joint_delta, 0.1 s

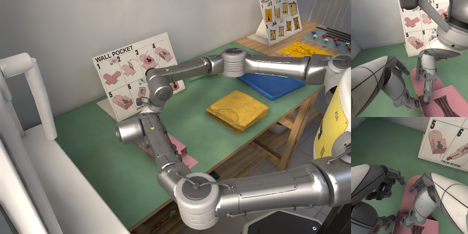R joints 79 26 -68 54 -106 72 -90, 748 15 39, -18 50 -85, 70 -54 -47, 54, tips 11 2 134, 16 97 136, 6 47 79, -11 44 70. L joints 71 41 -69 80 87 -43 35, 763 45 59, -24 -41 -88, -91 42 5, 50, tips 11 -5 134, 17 -96 135, 6 -47 80, -11 -44 71. Torso joints 619. Base. Camera 380 790 858, 23 -74 -64, -95 -31 2

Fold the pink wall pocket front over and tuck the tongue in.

R499510522519483511500487t501512500i500492500m500500499r500500500 L500501499503496502505501t500500499i500500500m500500500r500500500 B500500500
